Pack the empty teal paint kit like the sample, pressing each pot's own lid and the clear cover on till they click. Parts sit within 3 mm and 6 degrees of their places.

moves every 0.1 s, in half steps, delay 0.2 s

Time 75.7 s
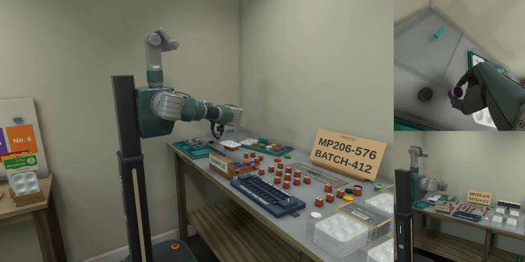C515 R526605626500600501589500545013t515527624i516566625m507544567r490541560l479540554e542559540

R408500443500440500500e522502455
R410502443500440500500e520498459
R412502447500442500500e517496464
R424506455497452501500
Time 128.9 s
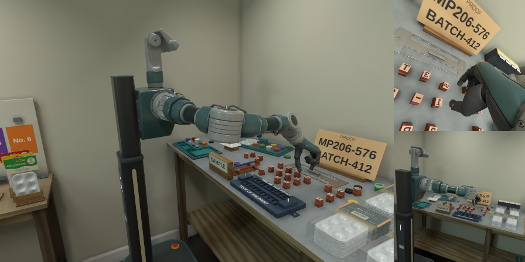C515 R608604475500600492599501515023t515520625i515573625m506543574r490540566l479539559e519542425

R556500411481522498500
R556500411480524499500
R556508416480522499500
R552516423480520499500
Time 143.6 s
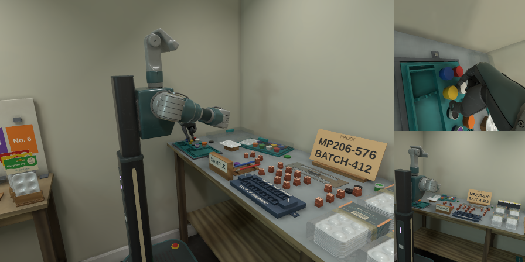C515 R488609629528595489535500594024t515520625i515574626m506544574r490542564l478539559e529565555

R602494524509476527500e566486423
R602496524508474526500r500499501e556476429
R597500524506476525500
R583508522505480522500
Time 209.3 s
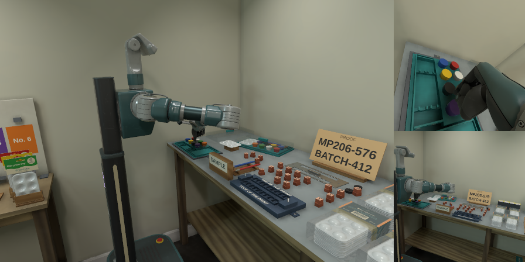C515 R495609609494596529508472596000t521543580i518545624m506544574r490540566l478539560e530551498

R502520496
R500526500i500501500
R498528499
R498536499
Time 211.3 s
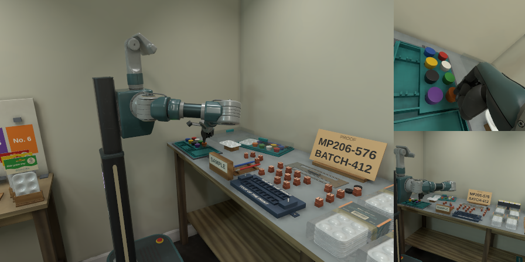C515 R507612612494595530508471595000t521544580i517547624m506544574r490540566l478539560e531549499

Ri500502501
hold
Ri499503501
R497528496
R497510496
R498488499i499503501
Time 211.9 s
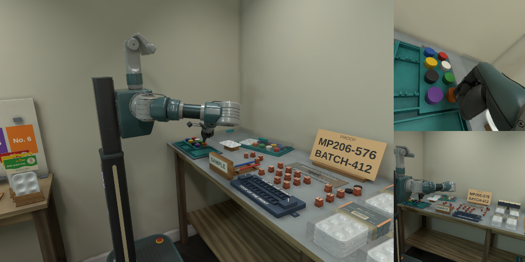C515 R507612612494595531508470595000t521544580i517546624m506544574r490540566l478539560e531549499

R497462501
R496444500
R494448499i500499500
R496468500
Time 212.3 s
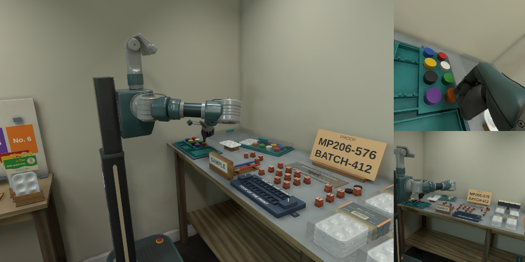C515 R507608612494596528508472596000t521544580i517549625m506544574r490540566l478539560e531543498

R497486501e500480500
hold
hold
hold
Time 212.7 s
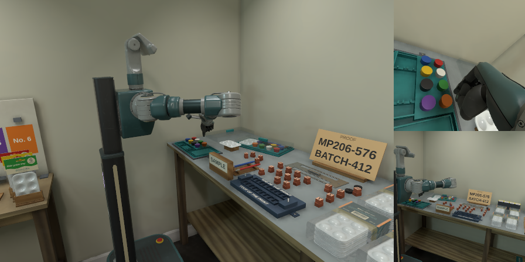C515 R507602611494596528508472596000t521544580i517548625m506544574r490540566l478539560e531539498

Rt499501503i499504501m500500501
Rt497496521i498526504m500503512r500500505l500500501
Rt496474539i499554498m498527534r498509529l500500517
Rt496443534i500567486m497564537r497547547l497519540
Rt496428505i506549482m499577518r496581532l493562538
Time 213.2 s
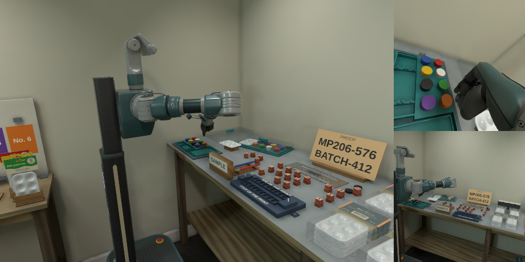C515 R507602611494596528508472596000t519543595i515565628m506545583r490540571l478539561e531539498

Rt498447487m500553499r498573508l492580507
Rt498474485i504511491m501527492r502543490l493562482
Rt500491492i501506495r502517492l499527481
Rt501498497l500509491
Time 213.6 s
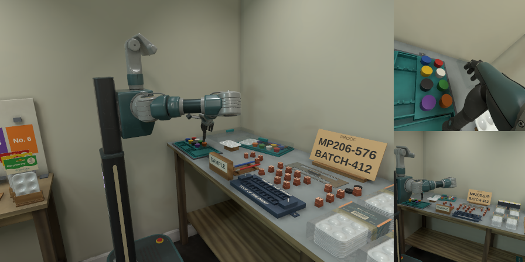C515 R507602611494596528508472596096t515468611i520625611m504624611r486620611l470609598e531539498

R508502497496494498500t501504504i500496504m500495504r500497503l502498502
R527502491492482498500i500496504
R533498491491478500500i500496504e486368549
R527496495494484499500t500500499i500499501m500499500l500501499e476364564
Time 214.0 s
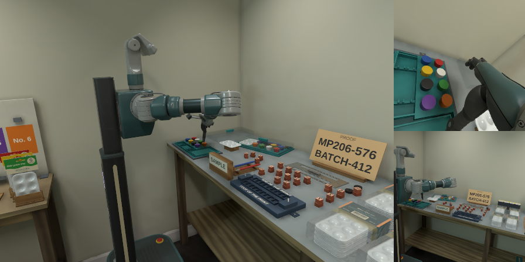C515 R508603610493596527505474596096t515466609i521627610m504627611r488628607l470621588e531532500

R524496496497492496500t500503501i500497501m500499500
R526494497500496496500t500501501i500499501m500501500e471420555
R524494496499496497500t500502501i500498501m500500501e478448541
R516500494494492499500t500501500i500498501e486468529
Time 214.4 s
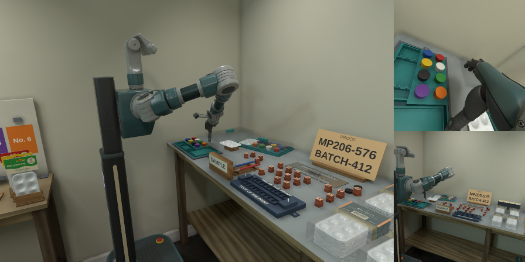C515 R515602609492597523495477597096t515469611i521623612m504624613r488625609l471620589e525509511

R512502493494490499500t500499500i500501499e489478523
R514502493494492499500i500502499e488478525
R515498496496492498500e491486518
R514498498496492498500e498496508
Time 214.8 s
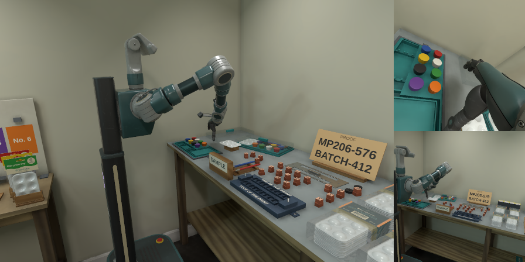C515 R519602607492598519489480597096t515470612i521623612m504624613r488625609l471621589e523503516

R520498494496488498500e501504503
R546498487492476494500e505510504
R575500478485464490500e508520511
R589506472481458489500e515534514
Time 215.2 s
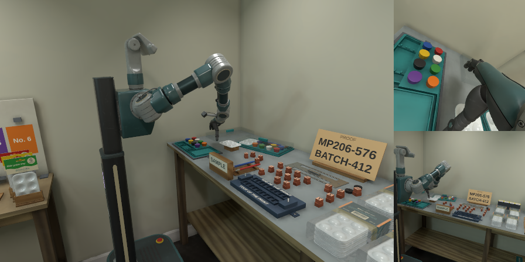C515 R523602606492598516481483597096t516469612i521624612m504624613r488625609l471621589e522503517

R584512472482460487500e520548514
R561518478487468489500t500501500e521552508
R537522487492480494500e515546505
R514514493497490496500e510530503
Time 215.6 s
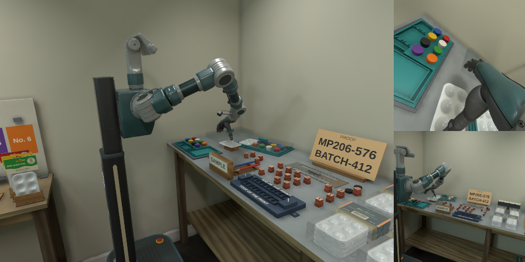C515 R541604600497600503454496589096t515469612i521624612m504624613r488625609l471621589e526511519

R503504499
Rt499499500
hold
R497504501
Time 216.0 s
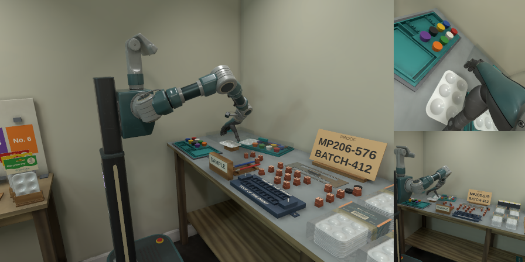C515 R545606599499600501448499585096t516470612i521624612m504624613r488625609l471621589e527515519

R496524498497500501500e506522501
R496542498496502500500e512540499
R496546498t501500500e513546495
R498536499e512542494
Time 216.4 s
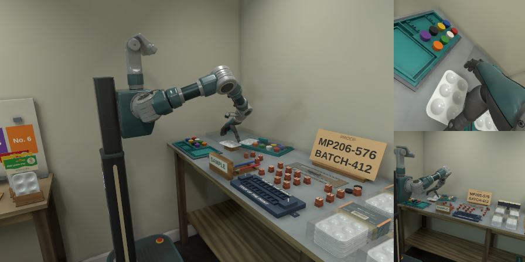C515 R545609599499600499448500585096t515469612i521624612m504624613r488625609l471621589e528518519

R498520499e507528495
Re503512499
R496498503
hold
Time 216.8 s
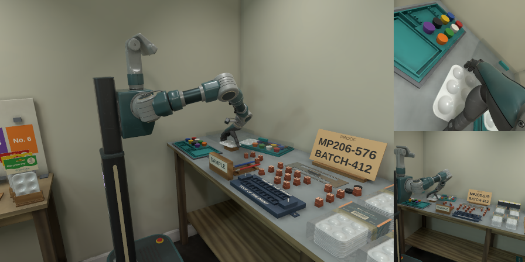C515 R545616598499600499449501586096t515469612i521624612m504624613r488625609l471621589e529524518

hold
hold
Rt500506503i500494504m500494504r500494504l501495505
Rt500511507i500489508m500489508r500489508l501490509
Rt500511507i500488508m500488508r500488508l501489510
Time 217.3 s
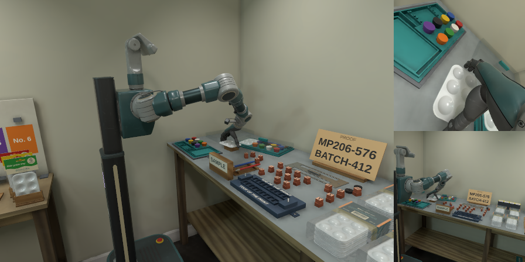C515 R545616599499600499449501586096t515470613i521622613m504623615r488624610l471619590e529523518

Ri500495503m500495503r500496503l500495504
Rt500499500i500498500m500500499l500497502
Rt499501499i500497501m500500499
Rt499506501i500494502m500498500r500498501
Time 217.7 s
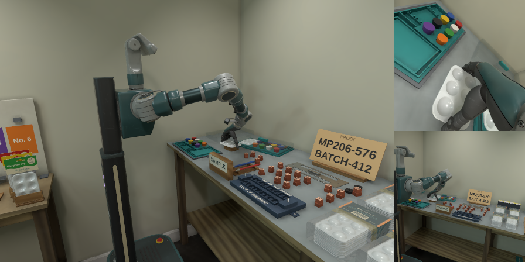C515 R545616599499600499449500586096t516476617i521616618m504616620r487616617l472609599e529523518

Rt500508503m500497501
R497490501t500509504i500491504m500493503l500498501
R496474500t500509504r500498501l500497503e502500487
R491466500500488500500t499510503r500498501e503510484
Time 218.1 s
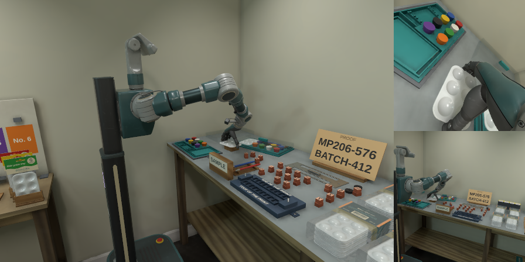C515 R545615599499600499449500586096t516478617i521615619m504615620r487615617l472608600e529523518

R486476498500468500500e507530495
R484490497500452500500r500498501e505532513
R481494498500446500500
R480494499500446500500
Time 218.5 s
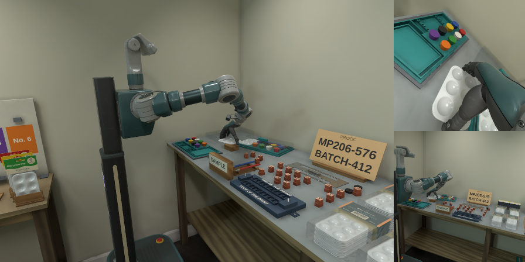C515 R543610598499600499433500575096t516479618i521615619m504615621r487615617l472605602e530526517

R479496499500446500500t497508502i500490504r501496501
R479498497500444500500
R479498497499444502500
R481498498499446502500
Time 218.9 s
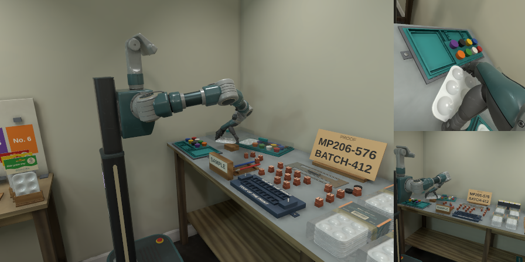C515 R539610597499600499410500543096t516479618i521615619m504615621r487615617l472605602e530530524

R480498499500446500500
R479498497500444500500
R479498497498444499500e492520536
R479498497498446499500e493520534
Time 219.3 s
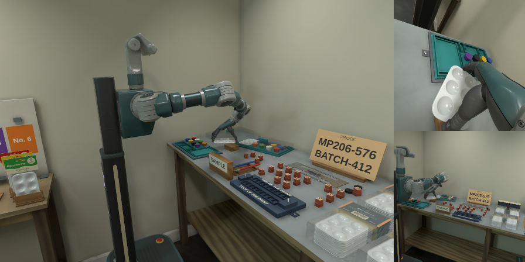C515 R536609597498600500400498505096t516479618i521615619m504615621r488615617l472605602e528532532

R479500497500446500500e491512533
R479500497500446500500t496507502r501497501e487498536
R479498497500444500500
R479498497498444499500
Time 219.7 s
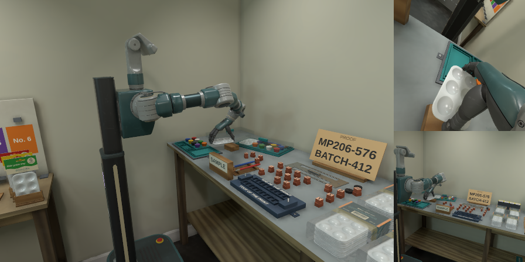C515 R532609596498600499406498467096t516479618i521615619m504615621r488615617l472605602e526534538

R479500497500446500500
R481500498500446500500
R481498498500446500500
R479498497500444500500
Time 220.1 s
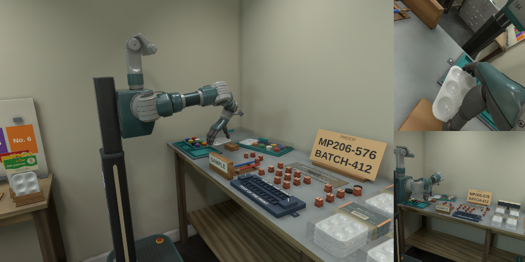C515 R529609595498600499426498433096t515479618i521615619m504615621r488615617l472605602e524532543

R479500497500444500500
R479500497500446500500
R479500497500446500500
R481498498500446500500t499507502i499490504m501493502r500496502
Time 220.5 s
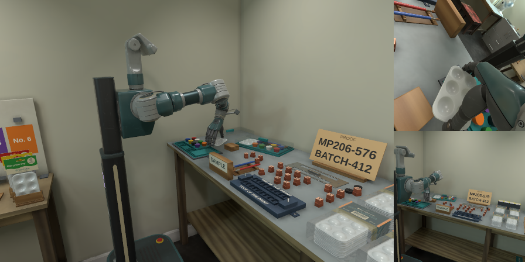C515 R525609594498600499457499410096t515479618i521615619m504615621r488615617l472605602e523529546

R481498498501446498500
R479500497501446498500e491476509
R479500497500444500500r501495502
R481498498500444500500
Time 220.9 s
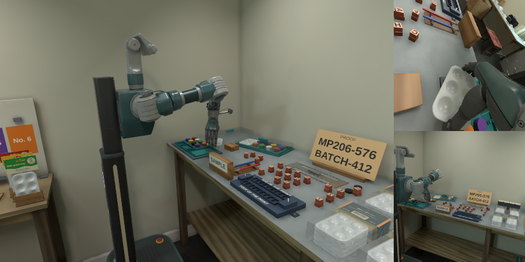C515 R522609593499600499495499400096t516479618i521615619m504615621r487615618l472605602e521525547

R479500497500446500500
R480500495500446500500
R480500495500446500500
R482498496500446500500
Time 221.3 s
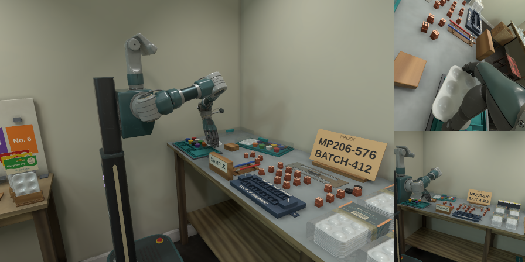C515 R518609593499600499534500406096t516479618i521615619m505615621r488614618l472605602e520521547

R481498498500446500500
R479500497500444500500e503492488
R479500497500444500500e509502482
R480500495500446500500e510504478
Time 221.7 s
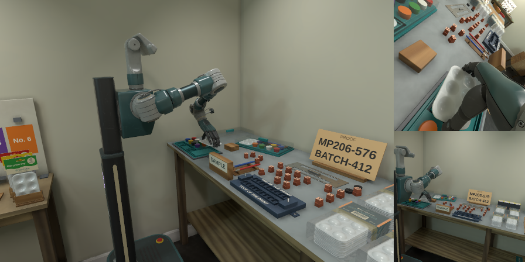C515 R515609592499600499567500426096t516479618i521615619m505615621r488614618l472605602e520518546

R482500496500446500500e508498479
R481500498500446500500t497507502i499491503m500494501r501494502e516510472
R481500498500444500500e515508469
R480500495502446501500e518514462
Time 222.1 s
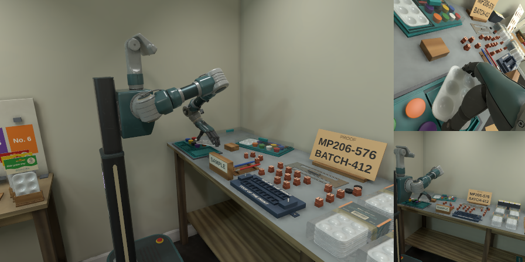C515 R512609591499600499591500458096t516479618i521615619m504615621r488614618l472605602e522518541

R480500495502446501500e517516459
R479502497500446500500e516512461
R481502498500444500500e507498468
R481500498500444500500
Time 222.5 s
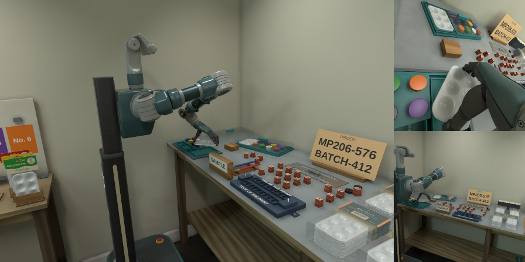C515 R508610590499600499600501496096t516479618i521615619m504614621r488614618l472605602e526521534

R481500498502446501500
R481504498502452501500
R480506495500462500500
R484506497500476500500
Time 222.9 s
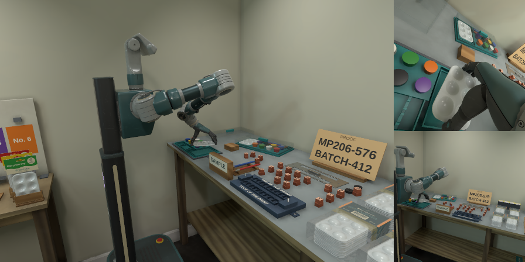C515 R505610589499600499594502533096t516479618i521615619m504614621r488614618l472605602e527519527

R489504499
R496502500500498500500
R497500501
hold
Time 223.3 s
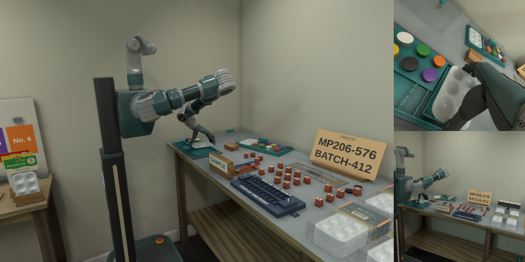C515 R503611589499600499590502543096t516479618i521615619m504614621r488614618l472605602e527519525

R500508500501500498500
R504526500
R507536499503500499500
R504534500
R500522500501500498500
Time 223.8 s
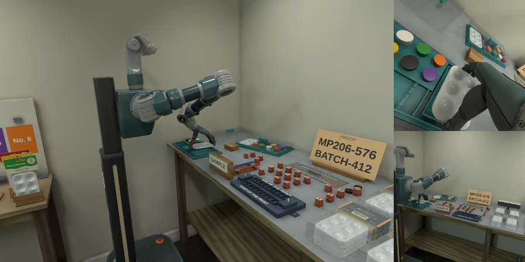C515 R504614589499600499590501543096t516479618i521615619m504614621r488614618l472605602e528522526

hold
hold
hold
Rt498504502i500496502m500497501r500497501
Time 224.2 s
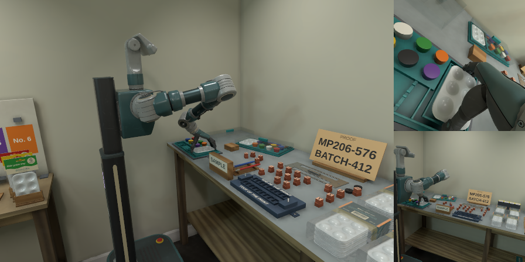C515 R504618589500600500590500543096t516479618i521615619m504614621r488614618l472605602e528524526

Rt500499500i500500501m500500501r500500501
Ri500501499m500501499r500501499l500501499
Rt499499499i500501498m500502498r500502499l500502499
Rt503498499i500502498m500502498r500502498l500503498
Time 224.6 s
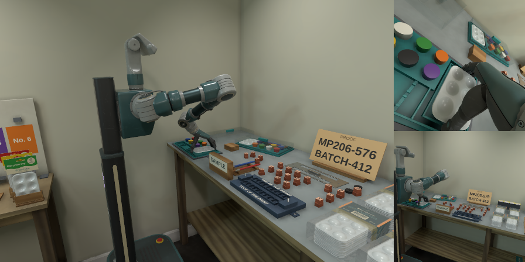C515 R504618589500600500590500543096t516477618i521617619m504616621r487615618l472605602e528524526

Rt501498498i500503498m500503498r500503498l500503498
Rt498494495i500506496m500507495r500507494l501506495
Rt497496497i500504497m500505496l499512490
Rt499498498m500503497l499510491
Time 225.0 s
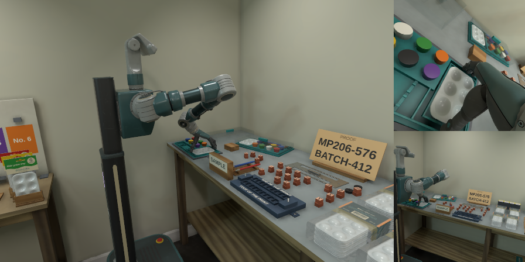C515 R504618589500600500590500543096t516473615i521620615m504620618r487620614l472608600e528524526

hold
R497488501l500503497
R497466501
R497450501
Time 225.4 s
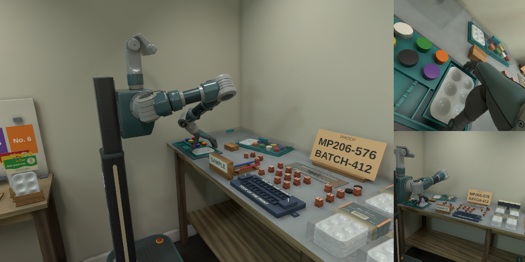C515 R504617589500600500590500543096t515471613i521622614m504623615r487623611l472616593e528524526

R497448501
R496462500
R497482501
hold
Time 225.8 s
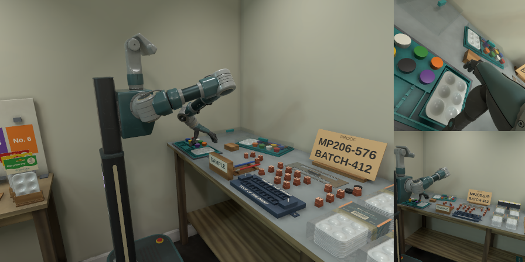C515 R504608589500600500590500543096t515471613i521622614m504623615r487624611l472618592e527517523

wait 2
R497498501
Rt500502502i500498502m500499501r500498501
Rt500506505i501493506m501495504r500480506l500494505
Rt501511507i502487508m501490507r501437496l503461515
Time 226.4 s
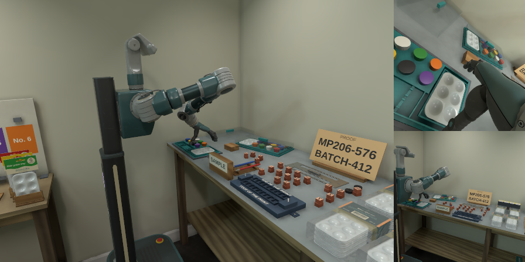C515 R504608589500600500590500543096t515471613i521622614m504623615r487623611l472618592e527517523

Rt502513507i502486508m502487508r502425469l506430497
Rt500511505m501489506r502448452l506434463
Rr502481463l503467456
Rl501494473
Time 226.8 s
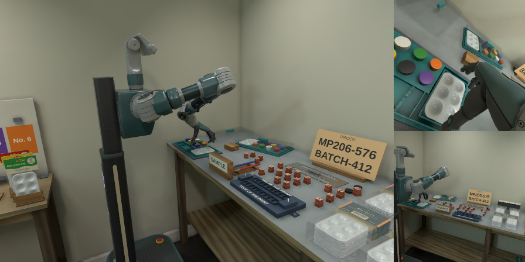C515 R504608589500600500590500543096t516483621i523609623m506611623r488549594l476556599e527517523

Rl500500491
Rr500500498l501500496
Rr500500498
hold
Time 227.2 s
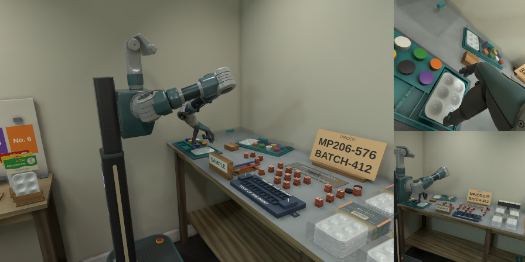C515 R504608589500600500590500543096t515488623i523606624m506607625r490540567l478539560e527517523

hold
R511496481500512500500t500510501i500496501m500495500e501492485
R527494457500528500500t500515501i500490501m500489500
R544494430500544500500t499516501i500488501m500487500
R555496413500556500500t499514500i500488500m500487500
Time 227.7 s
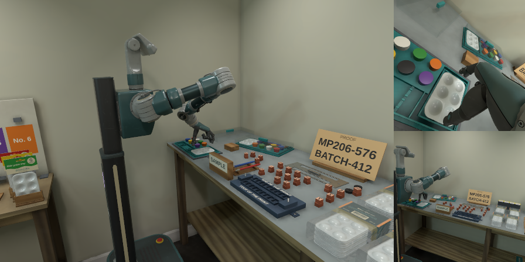C515 R506607586500600500592500539094t516494624i523603625m506603625r490540566l479539559e527515520

R565498402500564500500t500514500i500489500m500487500
R569500398498568499500t500513500i500489500m500488500e498504417
R569500398498568499500t500512500i500489500m500488500e492502419
R569498398498568499500t500510500i500489500m500488500e492520410
